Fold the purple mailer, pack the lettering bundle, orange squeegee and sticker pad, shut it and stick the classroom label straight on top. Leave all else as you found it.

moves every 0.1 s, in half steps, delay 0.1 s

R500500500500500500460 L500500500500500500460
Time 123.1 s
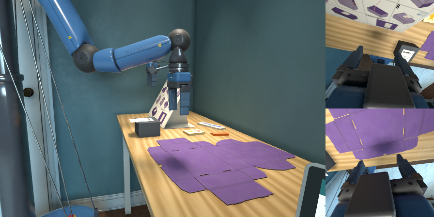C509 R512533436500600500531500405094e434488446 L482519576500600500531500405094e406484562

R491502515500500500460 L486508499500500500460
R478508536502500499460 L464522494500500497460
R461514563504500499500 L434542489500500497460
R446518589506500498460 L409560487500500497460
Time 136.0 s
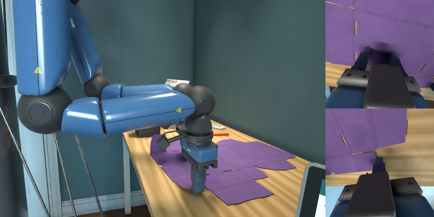C509 R522574383503599511535510407000e443517357 L524576447513599505536500407060e438514456

R497478518526500510500
R493474529523500509500
R489472540516500507500
R483474558512500505500
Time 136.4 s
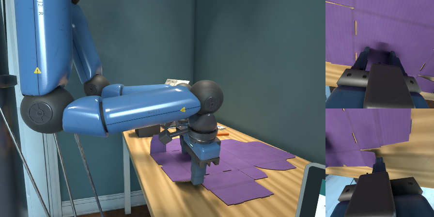C509 R521569385498596527534526410000e444518358 L524576447513599505535500407060e438514456

R508508491497500500500 L504502505
L504502505
hold
hold
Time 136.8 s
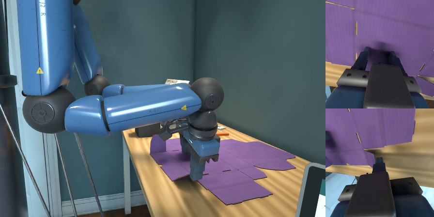C509 R521568387497596528534528410000e445518358 L524576448512599505535500406060e438514456

hold
hold
L498508501
R500498503 L497514500
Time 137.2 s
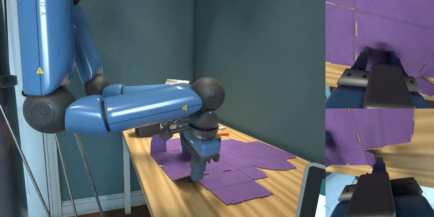C509 R522568386497596528534528410000e445518358 L525576448513599505536500407060e438514456

R493494514503502500500 L497516500
R487490529507502502500 L498518501
R483484545508500504500
R480482558507500502500
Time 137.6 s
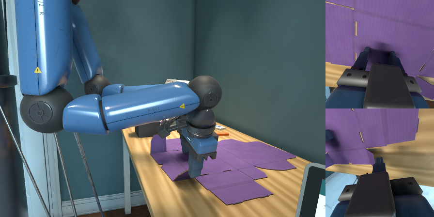C509 R520566389497595531533530410000e444517358 L525576448513599505536500407060e438514456

R480490561501500502500
R481502559494500499500
R483516555492500496500
R485526548489500496500
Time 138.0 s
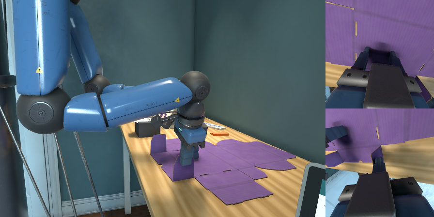C509 R515564402496595531533530411000e443517356 L525576448513599505536500407060e439514456

R488532539485500494500
R493536529481500492500
R495536519479500494500
R495530512481500492500
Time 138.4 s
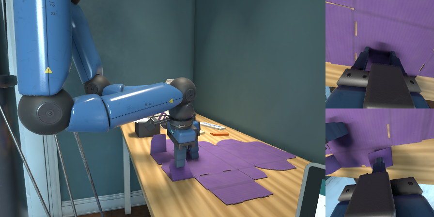C509 R512571410501598519534518408000e445518355 L525576448513599505536500407060e439514456

R476512502489500496500
R452492493494500499500
R438480484497500500500
R436476475497500500500
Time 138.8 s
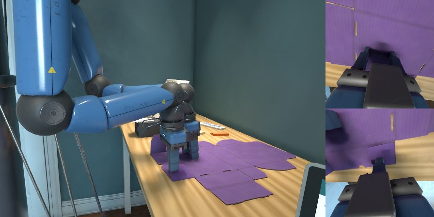C509 R506573411504599509534507406000e444517353 L525576448513599505536500407060e439514456

R467478460494500499500
R505484447493500498500
R524498441495500497500
R528510443496500495500
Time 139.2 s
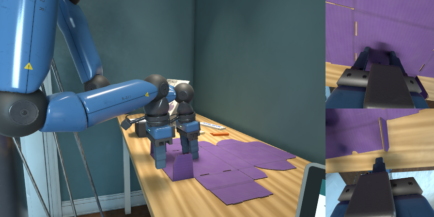C509 R498569402506600506534503406000e436516346 L525576448513599505536500407060e439514456

R526514447496500495500 L497522500
R522514454496500495500 L498526501
R515510474
R508504491
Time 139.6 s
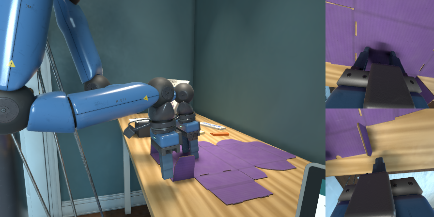C509 R503571391510599504535500406000e431514346 L525576448513599505536500407060e439514456

hold
hold
hold
hold
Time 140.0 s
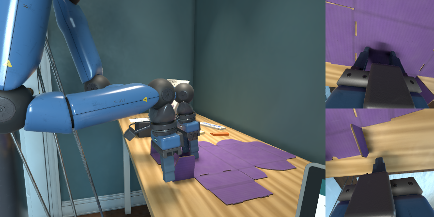C509 R504571389510599503534499406000e430514346 L525576448513599505536500407060e439514456

R505502503
R508502504
hold
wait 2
R500486528
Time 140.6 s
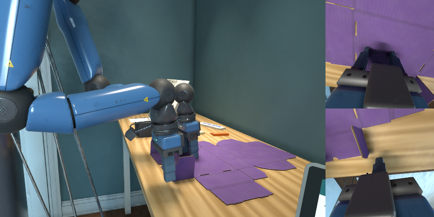C509 R504571390510599503534499406000e431515347 L525576448513599505536500407060e439514456

R499474552
R509474542
R518478519
R525476511500500503500
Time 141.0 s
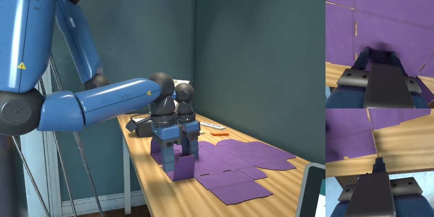C509 R504567397510599503534499406000e435516347 L525576448513599505536500407060e439514456

R530474511500500503500
R541474515500500503500
R551476518500500503500
R562484522500500503500 L497526500
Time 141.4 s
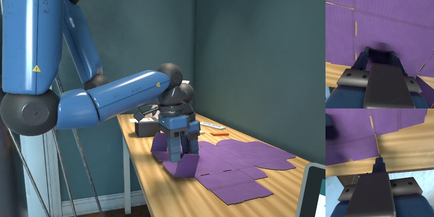C509 R509560399508600502534499406000e441517352 L525576448513599505536500407060e439514456

R569490524500500503500
R570502522500500503500
R569514521498500504500
R562526519 L497526500
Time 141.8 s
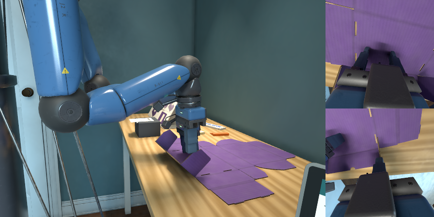C509 R522556404506600502534500406000e454518361 L525576448513599505536500407060e439514456

R554532515
R540536511
R529530507498500504500
R517506502
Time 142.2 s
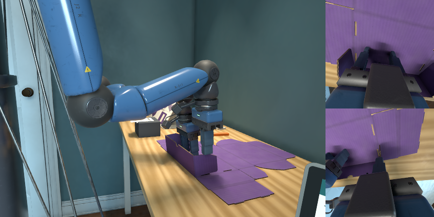C509 R533560408506600502534500406000e463517367 L525576448513599505536500407060e439514456

R512480498
R527464496
R549470491
R577492486
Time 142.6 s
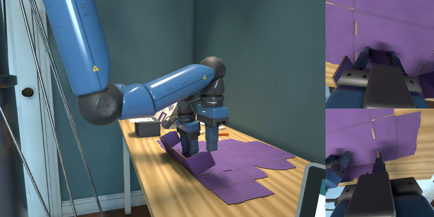C509 R537556408504600501534500406000e468516369 L525576448513599505536500407060e439514456

R597514480502500499500
R600534477
R597548477503500497500
R595552477
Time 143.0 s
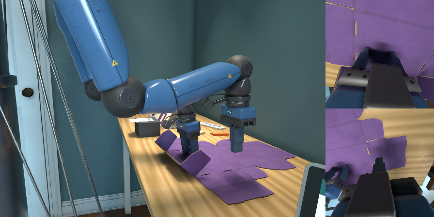C509 R555558403504600502534500406000e481512372 L525576448513599505536500407060e439514456

R590554478502500496500
R563554485
R531552493
R512534498
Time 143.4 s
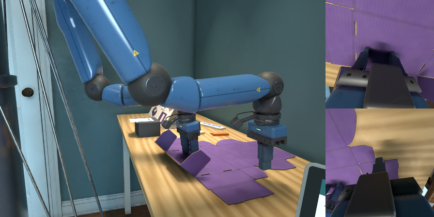C509 R573569399506600503534501406000e494506373 L525576448513599505536500407060e439514456

hold
hold
hold
hold
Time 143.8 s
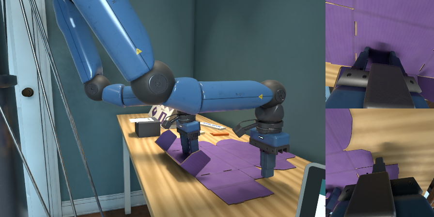C509 R574572399506600503534501406000e495506373 L525576448513599505536500407060e439514456

R504506502
hold
R504504499
hold
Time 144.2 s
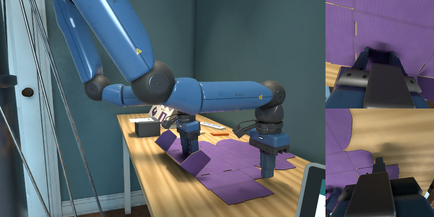C509 R574573399507600503534501406000e495505373 L525576448513599505536500407060e439514456

hold
hold
R505520506500498500500 L497522500
R507534512 L497520500
R503524516 L497518500
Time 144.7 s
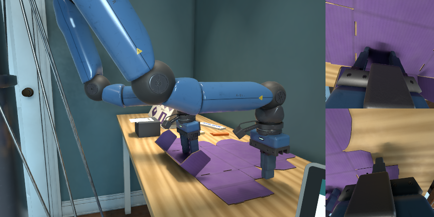C509 R574575399507600503535501406000e495505373 L525576448513599505536500407060e439514456

R497508518
R496504517
R496504514501500502500
R499500508
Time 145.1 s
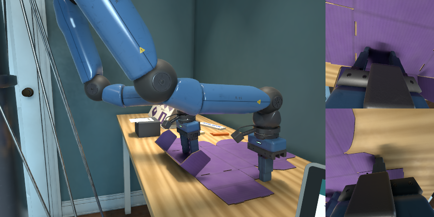C509 R574577402507600503535501406000e496505375 L525576448513599505536500407060e439514456

R501498507505500503500
R499492506511498504500
R499488508514498504500
R499486508515500506500
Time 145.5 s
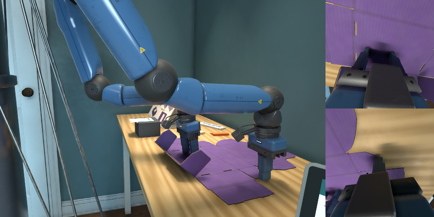C509 R574576402505600507535504407000e496505374 L525576448513599505536500407060e439514456

R498484510519500508500
R497482513523500509500
R496478517525500511500
R492474528520500509500
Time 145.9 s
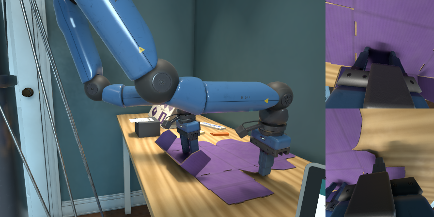C509 R574572403501598520535518408000e497504372 L525576448513599505536500407060e439514456

R486472540516500507500
R479476556514500504500
R475482567509500505500
R478490565501500502500
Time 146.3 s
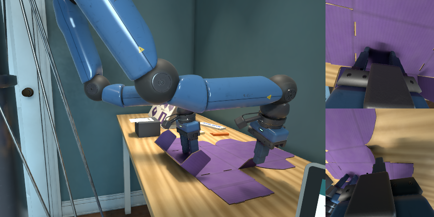C509 R571566411496595532534531411000e496505372 L525576448513599505536500407059e439514456

R480502558496500498500
R481516552492500496500
R485526548488500495500
R488534539485500494500
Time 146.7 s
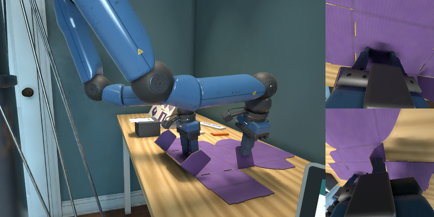C509 R565566424497596529534529410000e494505377 L525576448513599505536500407059e439514456

R493538529481500492500
R495538519478500492500
R496532511481500492500
R486514499489500496500
